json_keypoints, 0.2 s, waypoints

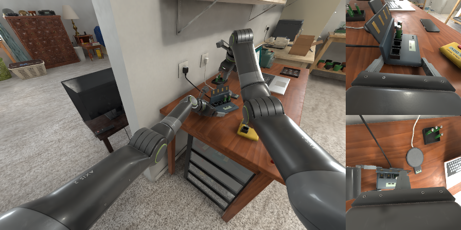R 774 -324 170, 43 -12 -90, 52 -78 35, 0. L 701 -280 18, 36 -82 -44, -92 -40 0, 100. Camera 143 -8 447, 77 -5 -63, -6 -100 0
{"right": {"points": [722.5, -310.2, 277.6, 768.5, -316.4, 166.5, 779.0, -331.9, 173.5]}, "left": {"points": [658.3, -181.2, 70.6, 646.6, -303.9, 17.7, 756.4, -255.7, 17.5]}}

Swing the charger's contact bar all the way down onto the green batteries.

{"right": {"points": [726.4, -308.3, 274.5, 772.5, -314.5, 163.4, 782.9, -330.1, 170.5]}, "left": {"points": [658.2, -181.4, 70.6, 648.8, -303.2, 17.7, 754.2, -256.6, 17.5]}}
